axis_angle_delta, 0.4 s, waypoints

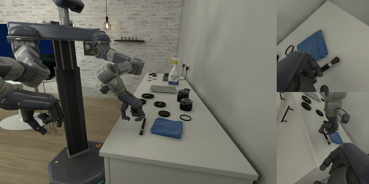R 619 -167 119, -1 18 -98, -7 98 18, 13, tips 15 27 124, 15 67 126, 7 44 74, -10 40 66, -22 39 60. L 602 131 33, 0 0 -100, -71 -71 0, 9, tips 18 -30 106, 18 -65 107, 6 -43 74, -10 -40 65, -22 -39 59. Camera 1041 -164 346, -77 56 -31, 58 81 3

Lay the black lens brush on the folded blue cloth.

right position: 0.0 0.0 0.0; gripper: 1.3; thumb: 0.0 0.0 0.0; index: 0.0 0.0 0.0; middle: 0.0 0.0 0.0; ring: 0.0 0.0 0.0; little: 0.1 0.0 -0.1
left position: 1.3 4.9 -1.0; rotation: 0.35 -0.93 -0.10 0.7; gripper: 1.1; thumb: 0.0 0.2 0.1; index: 0.0 -0.1 0.1; middle: 0.0 0.0 0.0; ring: 0.0 0.0 0.0; little: 0.0 0.0 0.1
